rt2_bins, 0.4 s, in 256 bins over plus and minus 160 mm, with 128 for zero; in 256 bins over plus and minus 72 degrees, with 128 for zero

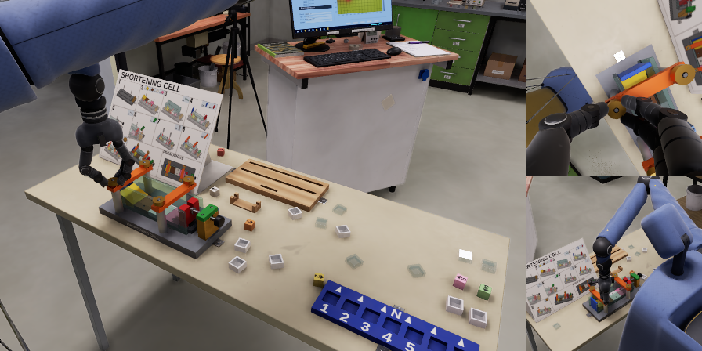R 511 -68 135, 2 -2 -100, 82 -56 3, 18, tips 0 -20 176, 15 20 177, -15 21 177. Base. Camera -103 -864 727, 75 40 -53, 48 -88 2

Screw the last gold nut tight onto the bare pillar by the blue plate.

0 129 129 128 128 127 54 251 128 131 126 128 126 127 128 126 127 128 128 128
